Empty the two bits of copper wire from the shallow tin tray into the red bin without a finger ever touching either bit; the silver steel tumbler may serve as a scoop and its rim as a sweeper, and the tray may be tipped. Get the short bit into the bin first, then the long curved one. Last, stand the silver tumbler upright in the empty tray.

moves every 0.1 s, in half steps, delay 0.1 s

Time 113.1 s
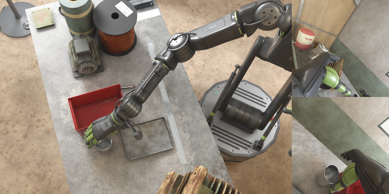C569 R469801320485599492414483452096t515488623i521606624m504606626r488606622l472601604e542749397 L607701306405530501502505600096t515512623i521394624m504394625r487393622l472396602e699728284

R502558500i500496501m500496500r500496500
R502562500m500498500
R502552500r500499500
R504546501498502502500
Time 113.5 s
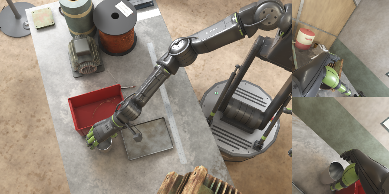C569 R468811320485599492414483451092t515493624i521601626m504601625r488601622l473597606e545751393 L607701306405530501502505600096t515512623i521394624m504394625r487393622l472396602e699728284

R504540503
R504522503
hold
hold
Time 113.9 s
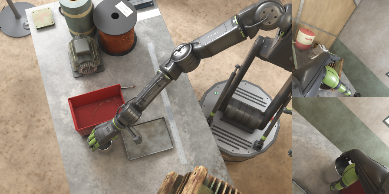C569 R469820320485598491414482452092t515493624i521600626m504600625r488601621l473597606e547753389 L607701306405530501502505600096t515512623i521394624m504394625r487393622l472396602e699728284

hold
hold
hold
R502496502
R502494502
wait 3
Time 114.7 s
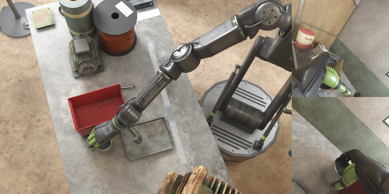C569 R468820320485598491414482452092t515493624i521600626m504600625r488601621l473597606e547753389 L607701306405530501502505600096t515512623i521394624m504394625r487393622l472396602e699728284

Rt500513500i500489499m500488500r500488500l500489503
Rm500487500l500488503
Rt500512500i500490499m500488500r500488500l500487502
Rt500512500i500487500m500488500r500488500
Rt500504500i500497500m500499500r500494500l499502498
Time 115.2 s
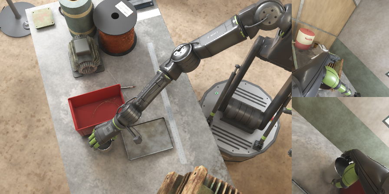C569 R468820320485598491414482452067t515506624i521589625m504588625r488588622l473583611e547753389 L607701306405530501502505600096t515512623i521394624m504394625r487393622l472396602e699728284

Rt501515500i500494501m500498500
Rt502527497i499489500m500496499
Rt502530496i499485499m500493499
Rt502530495i499483499m500491499r500499500l500499500
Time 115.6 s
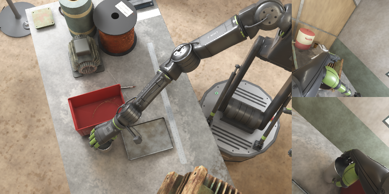C569 R468820320485598491414482452063t515509625i521587626m504587625r488582622l472584609e547753389 L607701306405530501502505600096t515512623i521394624m504394625r487393622l472396602e699728284

Ri500482499m500490499r500498500
hold
Rt501529495m501490499
Rr500496500
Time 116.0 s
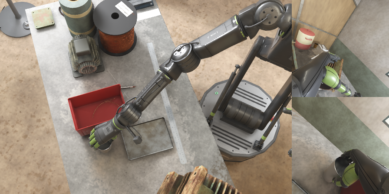C569 R468820320485598491414482452062t515510625i521586625m504587625r488581622l472583609e547753389 L607701306405530501502505600096t515512623i521394624m504394625r487393622l472396602e699728284

hold
hold
R504464503r500499500
R508434503e481488541
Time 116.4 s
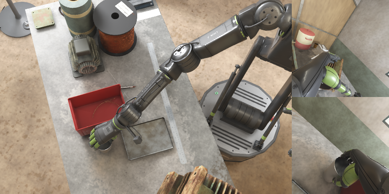C569 R468819320485598491414482452062t515509625i522586625m504587625r487580622l472583609e547753389 L607701306405530501502505600096t515512623i521394624m504394625r487393622l472396602e699728284

R531434507
R563456513
R584478517502498500500
R594492518
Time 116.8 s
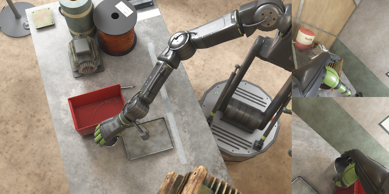C569 R477808322484598491414482452062t515509625i522586625m504587625r487580622l472583609e544752402 L607701306405530501502505600096t515512623i521394624m504394625r487393622l472396602e699728284

R598500519
R596500519
R598500519
R596500519
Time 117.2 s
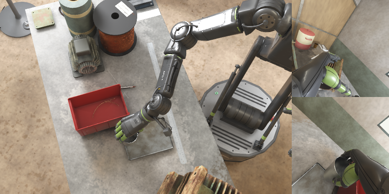C569 R498808326484598492414482452062t515509625i522586625m504587625r487580622l472583609e547756415 L607701306405530501502505600096t515512623i521394624m504394625r487393622l472396602e699728284

R586510517
R571524514e517516517
R541540507e515516505
R514546502
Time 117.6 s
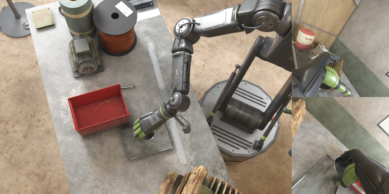C569 R514812329484598491414482452062t515509625i522586625m504587625r487580622l472583609e551759422 L608701306405530501502505600096t515512623i521394624m504394625r487393622l472396602e699728284

R502532500
hold
hold
hold
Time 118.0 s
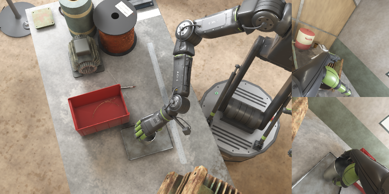C569 R515818329485598491414483452062t515509625i522586625m504587625r487580622l472583609e553762421 L607701306405530501502505600096t515512623i521394624m504394625r487393622l472396602e699728284

R504500501
R502504500
R502508500
R502508500
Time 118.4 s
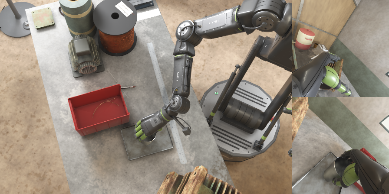C569 R515819329485598492414483452062t515509625i522586625m504587625r487580622l472583609e554762421 L607701306405530501502505600096t515512623i521394624m504394625r487393622l472396602e699728284

R502496500t503529495i498482499r501498500
hold
hold
hold
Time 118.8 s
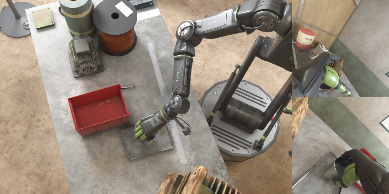C569 R515819329485598492414483452062t515509625i521586625m504587625r488580622l472583609e554762421 L607701306405530501502505600096t515512623i521394624m504394625r487393622l472396602e699728284

R504496503
hold
Rt501521497i499488499m500493499r500499500
R502498500t500506500i500496500m500498500r501500500
Rt500499500i500501500m500501500r500502500l500501500
Rt500497500i500503500m500504500r500504500l500503500
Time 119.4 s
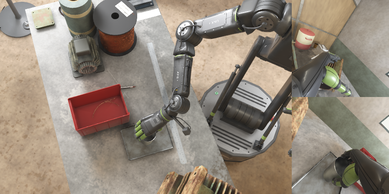C569 R515819329485598491414483452064t516508624i521587625m504587625r488580622l472583609e554762421 L607701306405530501502505600096t515512623i521394624m504394625r487393622l472396602e699728284

Rt500495500i500505500m500506500r500507500l500506500
Rt500483499i500514500m500516500r500517499l500516495
Rt500486500i500511501m500511500
Ri500507500r500512500
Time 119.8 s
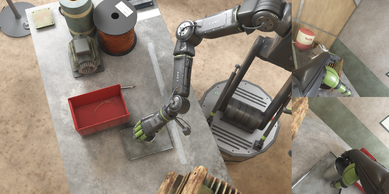C569 R515819329485598492414483452089t516495625i521599626m504599626r488594622l472596607e554762421 L607701306405530501502505600096t515512623i521394624m504394625r487393622l472396602e699728284

Rt499500500
Ri500499500
R502490500
R502464500
